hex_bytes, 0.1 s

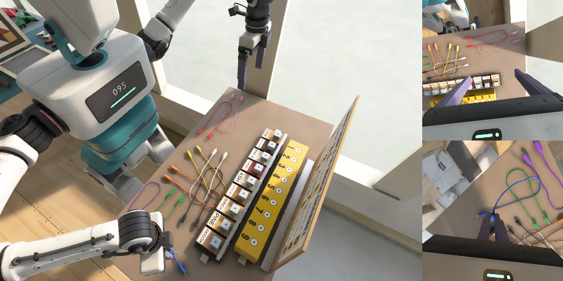R -157 701 119, 4 100 1, -16 0 99, 12. L 119 494 653, 0 100 0, 54 0 84, 128. Base. Camera 788, -3 80 60, 100 4 0

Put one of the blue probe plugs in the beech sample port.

7DE8247D78168986A6FFF800800800800800800000800800800
